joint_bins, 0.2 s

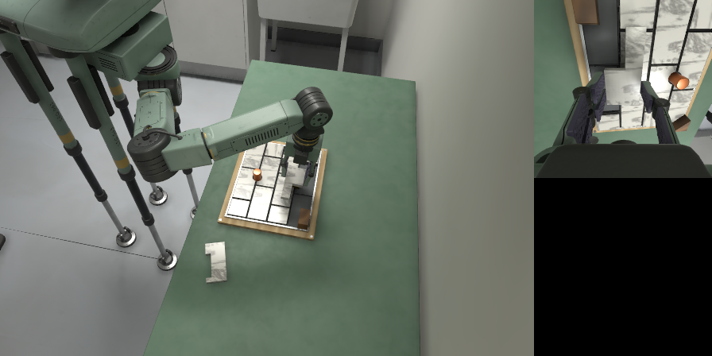R joints 59 106 -77 100 -69 104 -59, 688 -62 86, -10 -2 -100, -97 -24 10, 49. Torso joints 590. Base. Camera 901 -680 942, -26 54 -80, 90 44 0

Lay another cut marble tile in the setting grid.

124 131 118 102 125 128 103 88 129 128 128 128
